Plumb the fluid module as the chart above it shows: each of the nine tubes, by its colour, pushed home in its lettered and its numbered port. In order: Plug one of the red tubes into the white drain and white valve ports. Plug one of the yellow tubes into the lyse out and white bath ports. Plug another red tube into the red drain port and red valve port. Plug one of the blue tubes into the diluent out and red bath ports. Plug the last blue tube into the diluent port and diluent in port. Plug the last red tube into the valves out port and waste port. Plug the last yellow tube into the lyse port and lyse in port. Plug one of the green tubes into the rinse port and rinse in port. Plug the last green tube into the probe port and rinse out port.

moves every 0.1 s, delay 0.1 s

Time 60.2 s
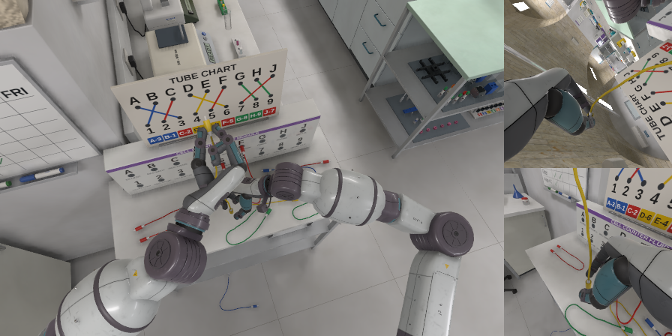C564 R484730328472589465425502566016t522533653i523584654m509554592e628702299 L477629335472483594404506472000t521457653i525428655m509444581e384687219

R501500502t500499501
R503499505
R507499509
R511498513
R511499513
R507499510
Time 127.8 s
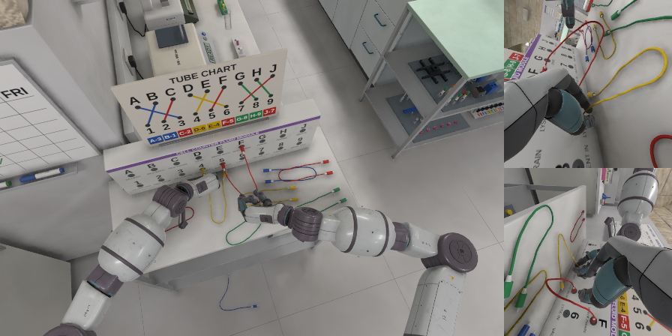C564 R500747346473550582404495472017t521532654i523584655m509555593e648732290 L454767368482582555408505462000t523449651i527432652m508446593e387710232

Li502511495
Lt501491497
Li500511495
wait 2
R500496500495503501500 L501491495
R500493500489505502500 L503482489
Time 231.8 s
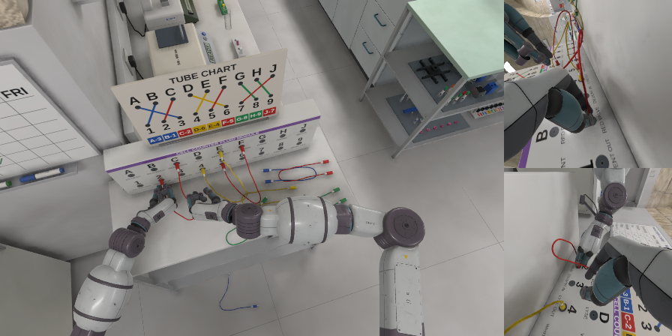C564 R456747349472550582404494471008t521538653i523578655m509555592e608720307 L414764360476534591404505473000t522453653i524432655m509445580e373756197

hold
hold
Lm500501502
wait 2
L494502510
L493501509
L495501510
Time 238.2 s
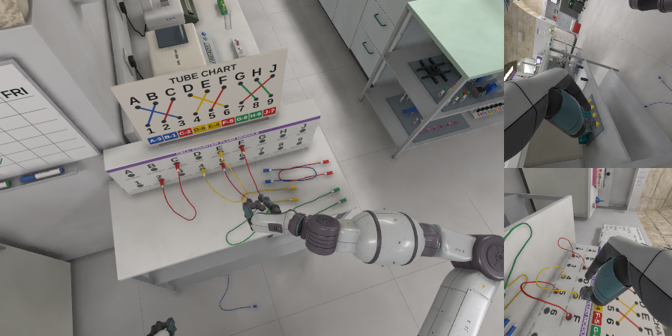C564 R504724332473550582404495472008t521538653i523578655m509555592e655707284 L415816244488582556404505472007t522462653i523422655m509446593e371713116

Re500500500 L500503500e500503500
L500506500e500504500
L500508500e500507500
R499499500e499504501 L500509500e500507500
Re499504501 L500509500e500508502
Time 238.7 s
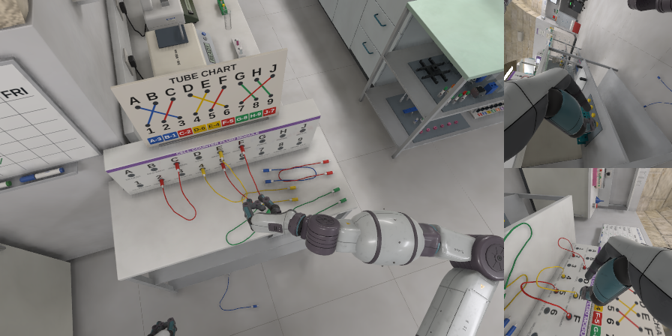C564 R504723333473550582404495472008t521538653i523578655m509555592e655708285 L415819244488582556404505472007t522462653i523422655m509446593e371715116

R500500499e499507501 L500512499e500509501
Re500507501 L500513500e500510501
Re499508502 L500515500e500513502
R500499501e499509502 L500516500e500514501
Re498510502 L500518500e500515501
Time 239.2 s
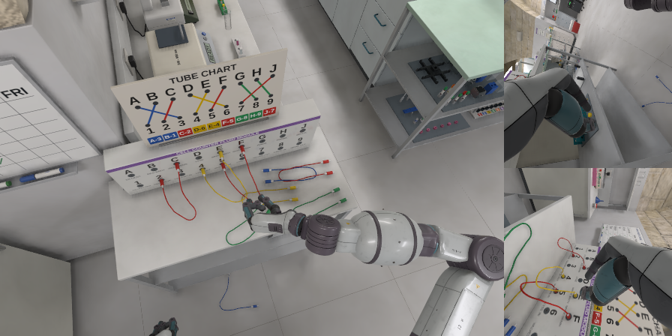C564 R504723332473550582404495472008t521538653i523578655m509555592e654712286 L415826244488582556404505472007t522462653i523422655m509446593e371721117

Re498511503 L500519500e500517502
Re498511503 L500519500e500517502
Re498511503 L500520500e500517502
R500500500e497513504 L500523499e500519502
Re497513504 L500523500e500520503
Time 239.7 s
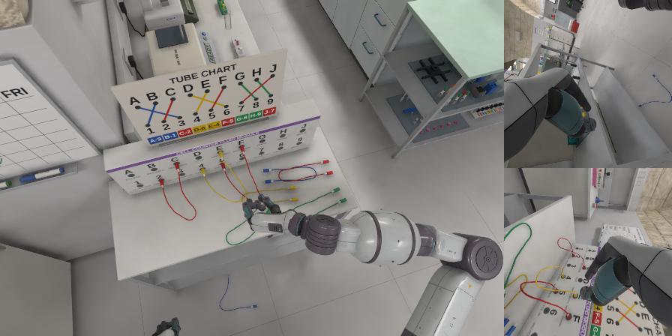C564 R504723332473550582404495472008t521538653i523578655m509555592e653718287 L415836243488582556404505472007t522462653i523422655m509446593e371730118

Re497512504 L500523501e500520503
R500500500e497514504 L500525500e500521503
Re496515505 L499523500e501521501
Re496514505 L499521500e501520500
Re496513504 L500519500e501518501
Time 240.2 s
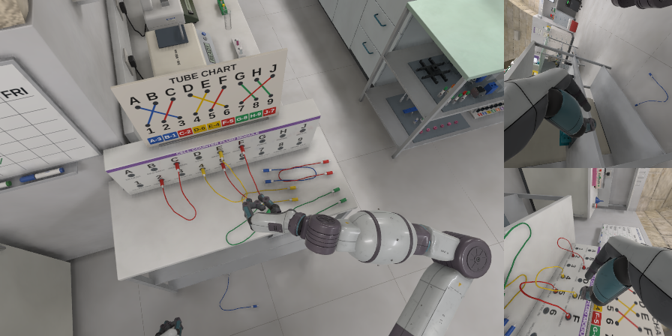C564 R504723332473550582404495471008t521538653i523578655m509555592e652723289 L415847244488582556404505472007t522462653i523422655m509446593e371738119

Re496513505 L501520500e501519501
Re496514505 L501519500e501519501
Re496512505 L500518501e501518500
Re496512504 L499517500e502517500
Re495513505 L500520500e502520500
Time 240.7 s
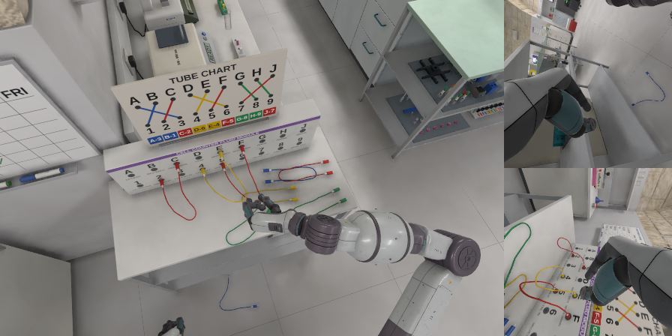C564 R504723332473550582404495471008t521538653i523578655m509555592e649731292 L415858244488582556404505472007t522462653i523422655m509446593e372749119

Re494514506 L500521500e502520500
R500500501e494514506 L500521500e502521500
Re495513505 L500520500e502520500
R500501500e494513505 L500519500e502520499
Re494512505 L500519500e502520500
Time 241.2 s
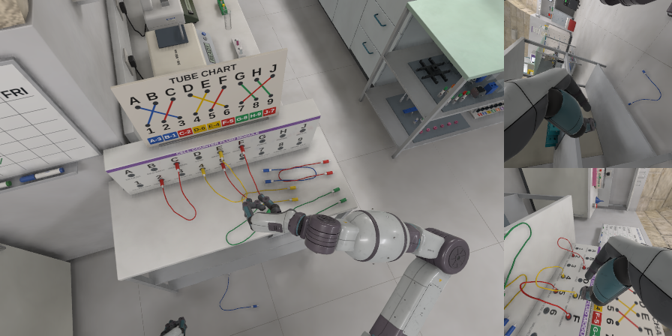C564 R504723332473550582404495471008t521538653i523578655m509555592e647737294 L415867244488582556404505472007t522462653i523422655m509446593e373758119

Re494512505 L500518500e502519499
Re494511504 L500518500e502519500
R500501501e494511504 L500518500e502519499
R500500501e494510504 L500517500e502518499
Re495509503 L500515500e502516499
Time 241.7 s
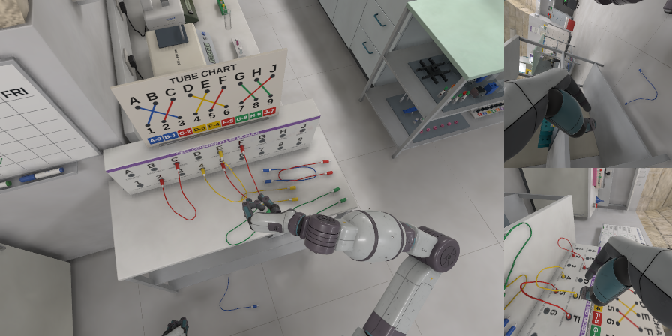C564 R504723332473550582404495471008t521538653i523578655m509555592e644744297 L415877244488582556404505472007t522462653i523422655m509446593e374769118

Re495509503 L500513500e502515498
Re496507502 L500512500e502514499
Re497505502 L500511500e501512499
R500501500e498504501 L500510500e500510500
Re498503501 L500508500e500508500
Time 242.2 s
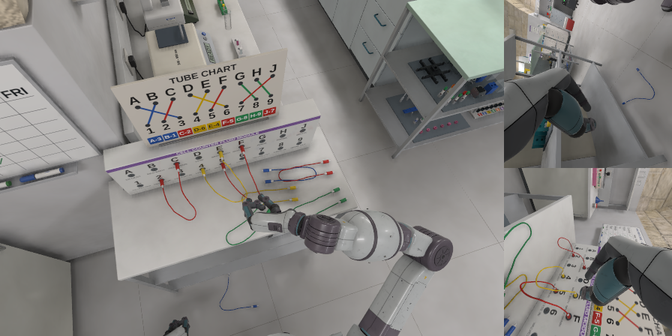C564 R504723332472550582404495471008t521538653i523578655m509555592e642747298 L415883244488582556404505472007t522462653i523422655m509446593e375776118

L500507500e500507500
L500505500e500505499
L500503500e500503499
hold
hold
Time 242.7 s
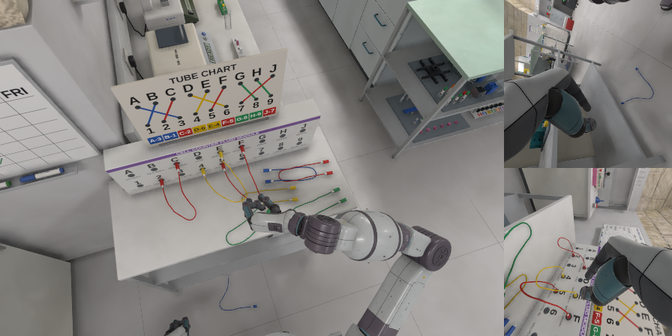C564 R504723332472550582404495471008t521538653i523578655m509555592e642748298 L415885244488582556404505472007t522462653i523422655m509446593e375778118

hold
L506516505500501500500
L512532511500502500500
L517544516500503500500
L518546518500504500500
L520548517500504500500
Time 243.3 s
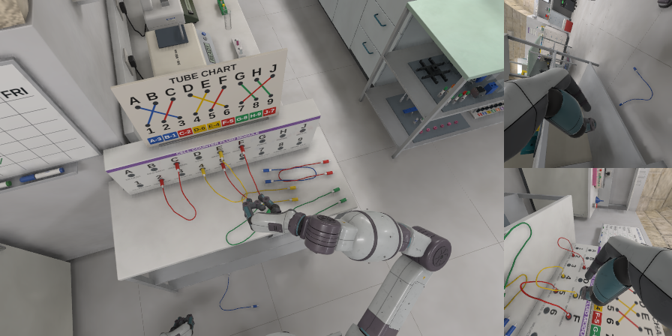C564 R504724332473550582404495471008t521538653i523578655m509555592e642748298 L420898248489582557403505475007t522462653i523422655m509446593e366788132

R500500500 L520548518500504500500
L519548517500504500500
L519549517500504500500
L519549517500503500500
L519549517499504500500
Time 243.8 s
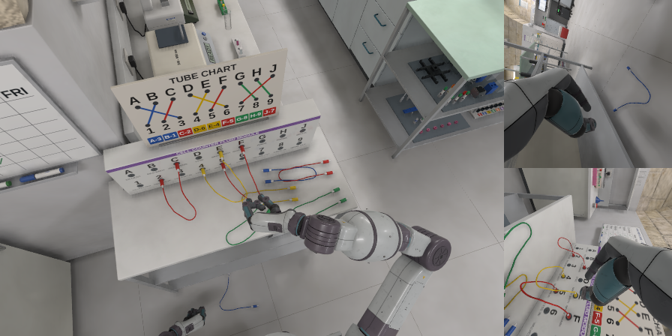C564 R504724332473550582404495471008t521538653i523578655m509555592e642748298 L430923258494581558402505482007t522462653i523422655m509446593e360807156

L519548517500504500500
L519547518501504500500
L521547519502504500500
L522545523504504500500
L524543524506504500500
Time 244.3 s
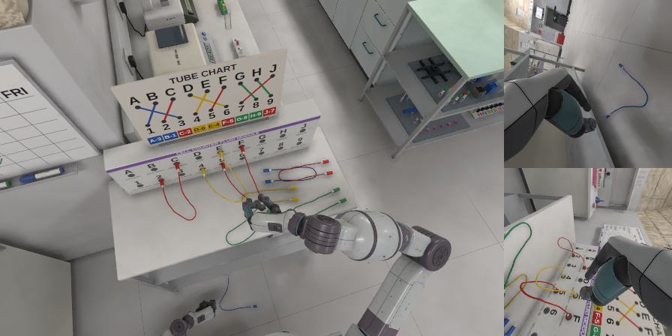C564 R504724332472550582404495471008t521538653i523578655m509555592e642748298 L440945266498581559401505489007t522462653i523422655m509446593e362826168

L524542526508504501500
L525540527509504501500
L525540528509504501500e539568492
L525540528509505501500
L524539526509504501500e550565490
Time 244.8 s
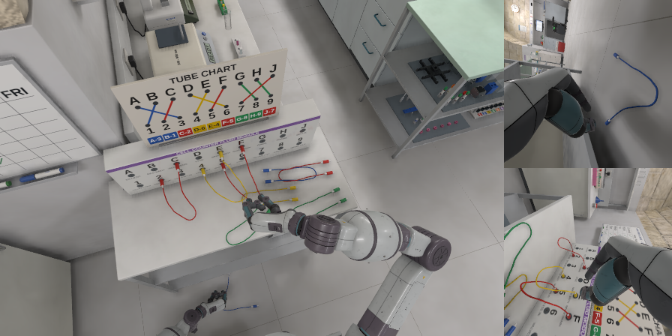C564 R504724332472550582404495471008t521538653i523578655m509555592e642748298 L453966280503573569400506497007t522462653i523422655m509446593e376858170

L521533524508503500500e548555493
L517528518506503501500e543544494
L509516512504502501500
hold
hold
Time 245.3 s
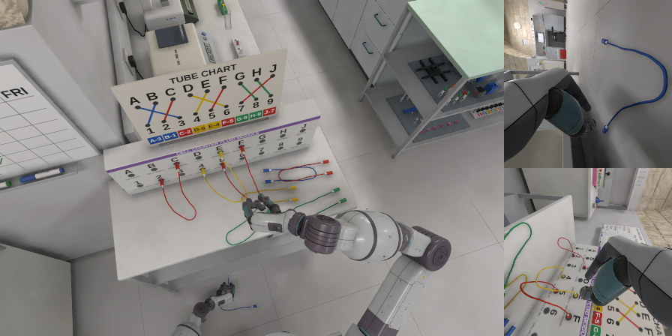C564 R504724332472550582404495471008t521538653i523578655m509555592e642748298 L463982291507564576400506505007t522462653i523422655m509446593e398884166

hold
L500505511500499500500
L501512524
L502517534500499500500
L502518536e517515532
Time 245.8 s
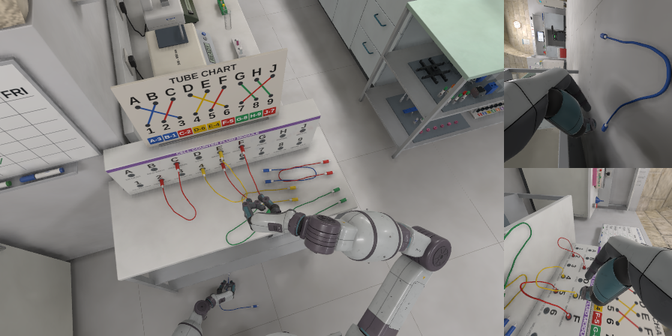C564 R504724332473550582404495471008t521538653i523578655m509555592e642748298 L463985297507564577400506504007t522462653i523422655m509446593e403888172

L502516532
L501512525500499500500
L500507513
hold
hold
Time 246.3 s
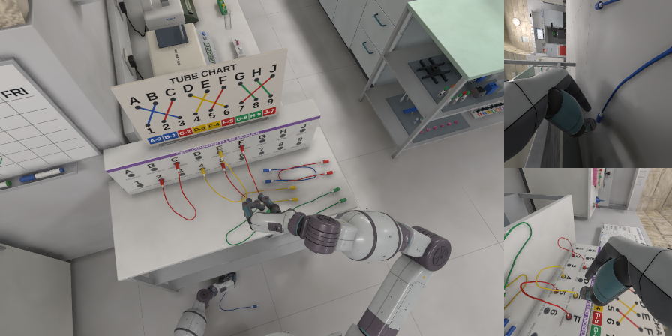C564 R504724332473550582404495471008t521538653i523578655m509555592e642748298 L463991309506564577400506503007t522462653i523422655m509446593e409893181

L501499500
hold
L500502501
L499505502
L500506502
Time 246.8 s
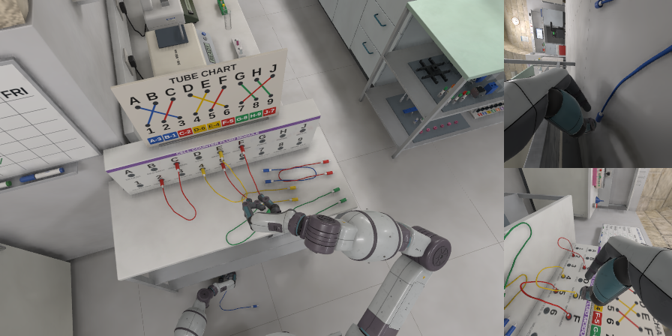C564 R504724332472550582404495471008t521538653i523578655m509555592e642748298 L463992310506564577400506503007t522462653i523422655m509446593e409893181

L500506502
L499506502
L499506502
L500506502
L501506501
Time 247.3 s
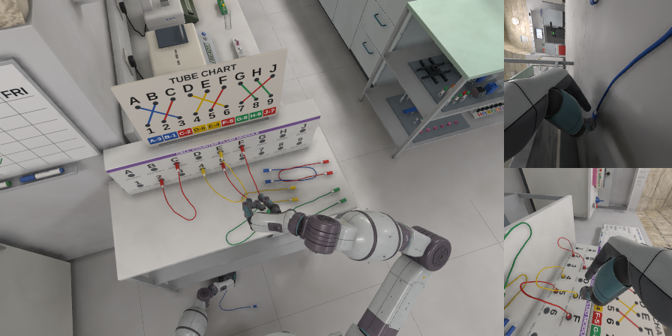C564 R504724332472550582404495471008t521538653i523578655m509555592e642748298 L463995311506564577400506503007t522462653i523422655m509446593e412895182

L500506500
L500506500
L500506500
L500506500t501501500
L500499500
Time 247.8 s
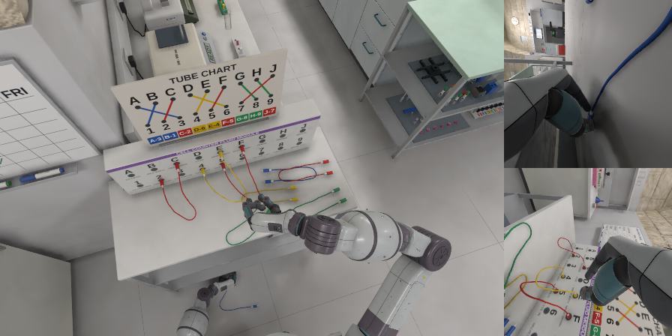C564 R504723332472550582404495471008t521538653i523578655m509555592e642748298 L463997311506564577400506503007t519461653i523422655m509446593e414896183

hold
hold
hold
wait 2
Lt501497500i501503500
Lt501496500i501505500
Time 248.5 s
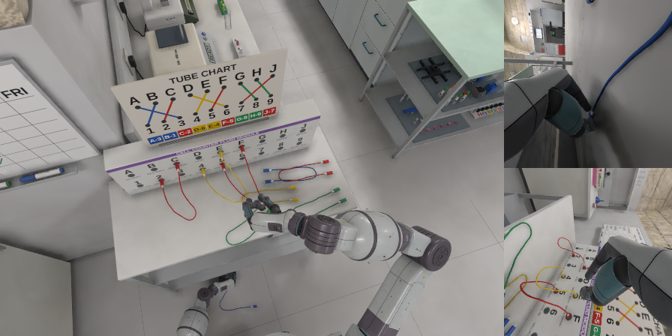C564 R504724332472550582404495471008t521538653i523578655m509555592e642748298 L463996311506564577400506503007t521462653i524422655m509446593e414896183

Lt500495500
Lt500495500i500505500
Lt500495500i500504500
L500500501t501501500i500502500
Lt501497499i500503499
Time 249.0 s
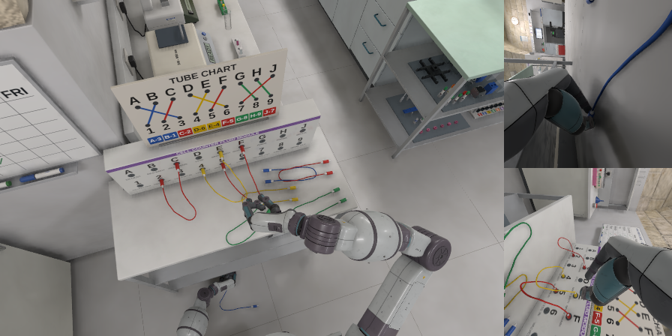C564 R504724332472550582404495471008t521538653i523578655m509555592e642748298 L463996311506564577400506503001t521458654i524428655m509446593e414896183

Lt501493498i501507498m500500497
Lt501489497i501509497m500501496
Lt501489497
Lt502488497i502511497m500500496
Lm500500496
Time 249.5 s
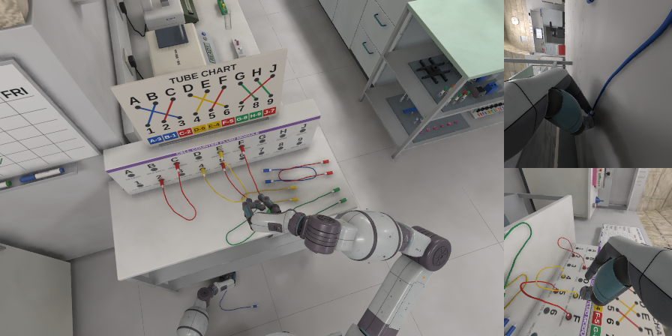C564 R504724332472550582404495471008t521538653i523578655m509555592e642748298 L463996311506564577400506503000t521457653i524429655m509447589e414896183

Li502511496m500500496
Lm500500496
Lm500500496
Lt501494498i501506498m500500499
Lt500500499i500500501m500500502
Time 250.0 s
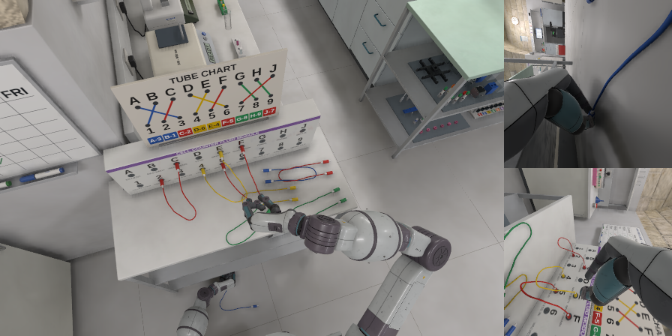C564 R504724332472550582404495471008t521538653i523578655m509555592e642748298 L463996311506564577400506503000t521456653i524429655m509446582e414896183

Lt500501500
Li500499500m500500502
Lt500501500
Li500499499
Lt501504500i500496499
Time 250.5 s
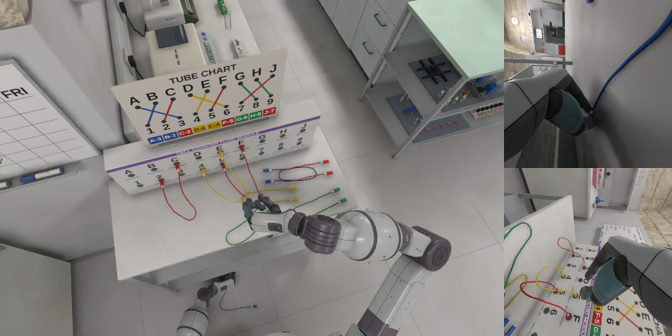C564 R504724332472550582404495471008t521538653i523578655m509555592e642748298 L463996311506564577400506503001t520458653i524427655m509446585e414896183

Lt501504500
Lm500500501
Lt500501500m500500502
hold
L500501500
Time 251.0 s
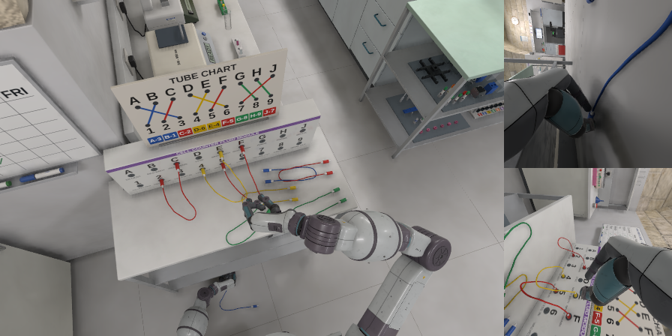C564 R504724332472550582404495471008t521538653i523578655m509555592e642748298 L463996311506564577400506503006t521462653i524423654m509446587e414896183

L500502500
hold
L500502500t501499500i499499500m499499506
Lt501498500i499501500
Lt502493499i500506499m500499502
Lt503489497i502510497m500500496
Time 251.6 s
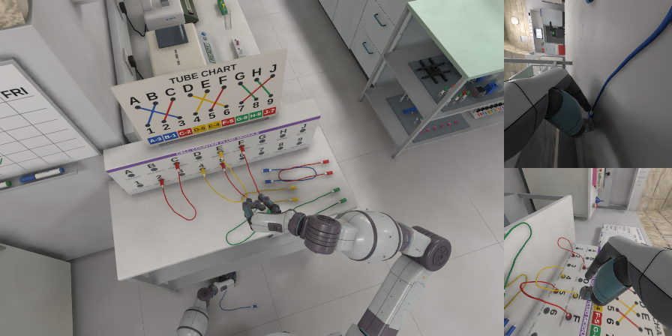C564 R504724332472550582404495471008t521538653i523578655m509555592e642748298 L463997311506564577400506503006t520461653i524423655m508446592e414896183

Lt503489497i502510497
Lt502492498m500500496
Li501508498m500500496
Lm500500496
Lm500500496
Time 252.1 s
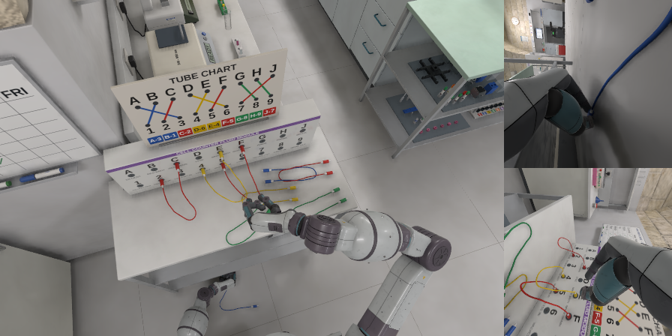C564 R504724332472550582404495471008t521538653i523578655m509555592e642748298 L463997311506564577400506503000t521455652i524427654m508446585e414896183

Li501509497m500500496
Lt501493498m500500496
hold
L499498494m500499498
L498490485499499501500
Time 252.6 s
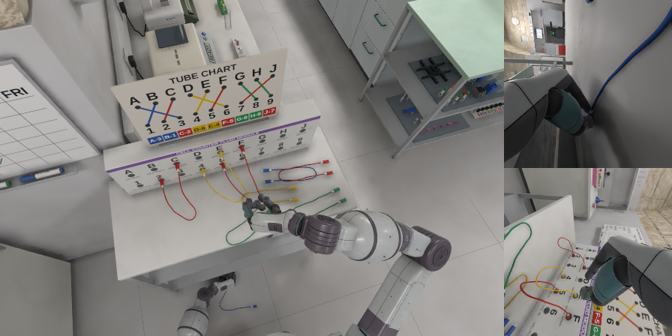C564 R504724332472550582404495471008t521538653i523578655m509555592e642748298 L463997311506564577400506503000t521455652i524427654m509445580e414896183

L493483475497494501500t501494499i501506499m500499499
L485478467494488499500t501498500i501503500e464474470
L479477464492483498500i500502500e457465473
L477479464491481498500i500503499m500500501e451456486
L477478466493481498500t501496499i501505498
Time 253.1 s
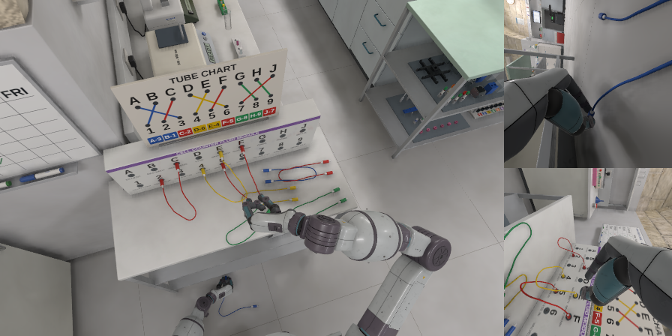C564 R504724332472550582404495471008t521538653i523578655m509555592e642748298 L456988296492571570402506484000t521456653i524427654m509444579e395881171

L475475467495481499500t501495498i501506498e451446506
L475470468499483501500t501493498i501507498m500500499e462454496
L477465472505486505500t501492498i501507498e477467478
L480461477511489507500t501494498i501506498e488478467
L481458482515490509500t501493498i501507498e494483466
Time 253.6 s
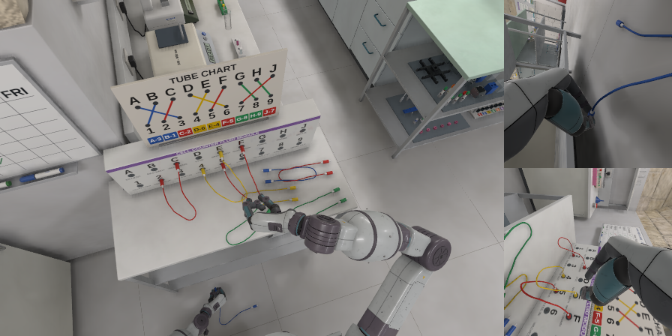C564 R504724332472550582404495471008t521538653i523578655m509555592e642748298 L444975281473572563410503457000t521456652i524428654m509444579e378862169

L482457483517491511500t501492497i501508497e495484469
L482457484518491512500t501491498
L482457485518492512500i501509498
L482457486518492512500
L482458486518491511500
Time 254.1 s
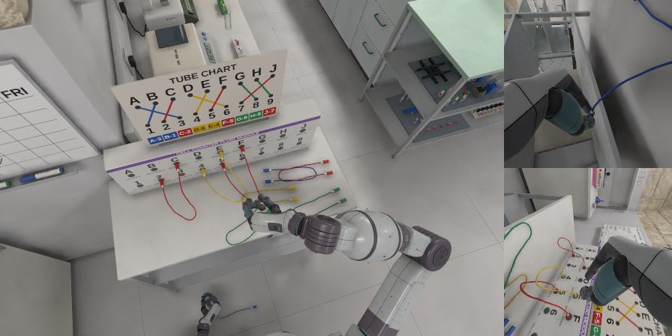C564 R504724332472550582404495471008t521538653i523578655m509555592e642748298 L434952273451547574417502444000t521455652i524428654m509444579e375853155

L483461487517491510500t501490497i502511497
L486470490513493509500
L493483495508497506500
hold
hold
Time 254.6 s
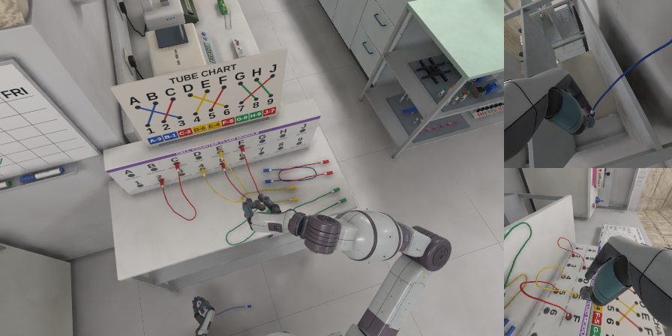C564 R504724332472550582404495471008t521538653i523578655m509555592e642748298 L426934267438522575424505436000t521455653i525428655m509444578e374849149

hold
hold
hold
hold
L500499500
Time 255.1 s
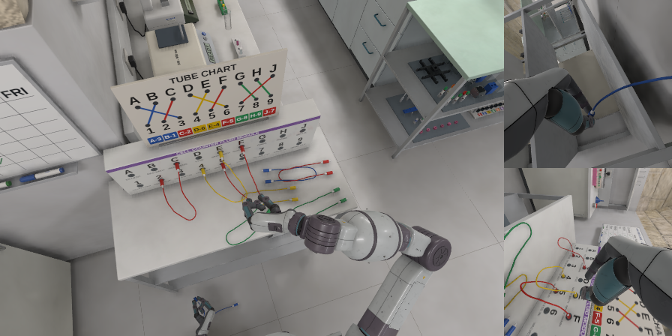C564 R504724332472550582404495471008t521538653i523578655m509555592e642748298 L426934267438521575424505436000t520455653i525428655m509444579e374849149

Re501499500 L500497500e501499497
Re501498499 L500495500e503498494
Re502497499 L500493500e503497493
R500501500e502497499 L500491500e503495494
Re503496499 L500489500t502492498i501508497e503493494
